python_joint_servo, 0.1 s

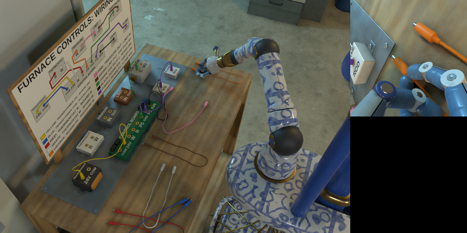R joints 57 59 2 81 -99 -38 -123, 561 -448 851, 76 0 -65, -65 0 -76, 13, tips 0 28 102, 8 2 143, -8 1 143. Torso joints 537. Base. Camera 127 798 2071, 26 -58 -77, -91 -42 1
arm.servo_j([0.987, 1.033, 0.036, 1.410, -1.726, -0.660, -2.147])
arm.gripper.move(0.013)
arm.move_thumb(0.000, 0.028, 0.102)
arm.move_index(0.008, 0.002, 0.143)
arm.move_middle(-0.008, 0.001, 0.143)
torso.move(0.537)
base.move(0.000, 0.000, 0.000)

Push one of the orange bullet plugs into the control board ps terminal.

arm.servo_j([0.980, 0.996, 0.026, 1.428, -1.741, -0.669, -2.117])
arm.gripper.move(0.010)
arm.move_index(-0.004, 0.002, 0.138)
arm.move_middle(0.006, 0.002, 0.136)
